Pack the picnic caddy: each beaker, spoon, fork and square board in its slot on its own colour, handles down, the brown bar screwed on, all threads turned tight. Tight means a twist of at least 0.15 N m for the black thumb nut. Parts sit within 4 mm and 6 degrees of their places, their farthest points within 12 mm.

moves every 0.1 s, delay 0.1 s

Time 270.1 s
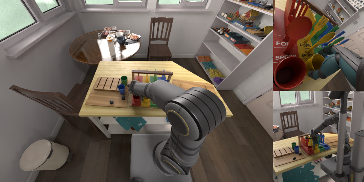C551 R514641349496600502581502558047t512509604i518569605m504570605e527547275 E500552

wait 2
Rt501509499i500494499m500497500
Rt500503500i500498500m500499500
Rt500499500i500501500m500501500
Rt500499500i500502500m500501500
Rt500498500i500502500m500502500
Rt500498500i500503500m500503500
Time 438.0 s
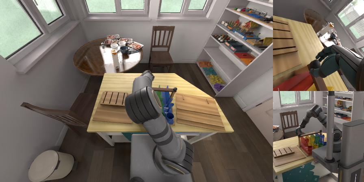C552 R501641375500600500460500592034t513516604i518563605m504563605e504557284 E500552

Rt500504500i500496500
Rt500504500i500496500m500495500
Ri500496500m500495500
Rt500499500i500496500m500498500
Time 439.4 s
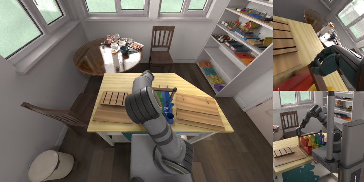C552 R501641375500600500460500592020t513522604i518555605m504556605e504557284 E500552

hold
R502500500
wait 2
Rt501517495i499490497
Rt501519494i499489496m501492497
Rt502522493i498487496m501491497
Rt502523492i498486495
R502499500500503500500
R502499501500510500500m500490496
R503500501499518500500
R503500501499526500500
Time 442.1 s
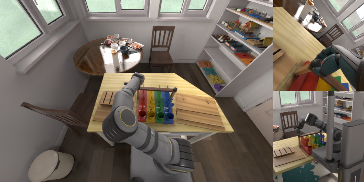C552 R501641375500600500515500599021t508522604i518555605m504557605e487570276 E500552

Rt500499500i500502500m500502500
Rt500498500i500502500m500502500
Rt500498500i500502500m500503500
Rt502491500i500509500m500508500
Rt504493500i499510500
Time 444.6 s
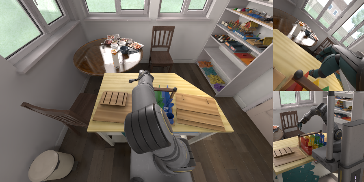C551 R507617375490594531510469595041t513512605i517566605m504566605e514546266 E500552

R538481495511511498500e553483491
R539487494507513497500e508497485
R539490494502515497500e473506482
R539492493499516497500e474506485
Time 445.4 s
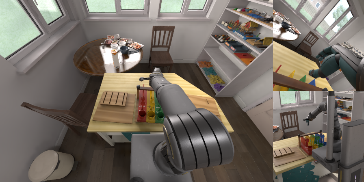C551 R531612371506593535535465587041t513512605i517566605m504566605e524543260 E500552

R511521487478506503500
R504520487478503505500
R500517488481501505500
R498512491486499505500
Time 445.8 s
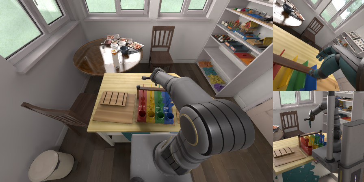C551 R535619365503600508542491590041t513512605i517566605m504566605e535542266 E500552

R497507494491499504500
R498504497495499502500
hold
hold
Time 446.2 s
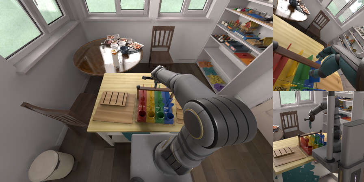C551 R534622363500600500541500591041t513512605i517566605m504566605e536542268 E500552

hold
hold
hold
hold
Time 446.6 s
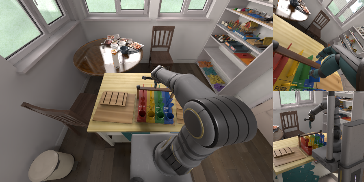C551 R534622363500600500541500591041t513512605i517566605m504566605e536542268 E500552

hold
hold
hold
hold
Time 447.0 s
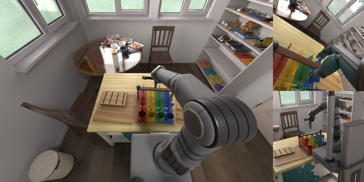C551 R534622363500600500541500591041t513512605i517566605m504566605e536542268 E500552

done
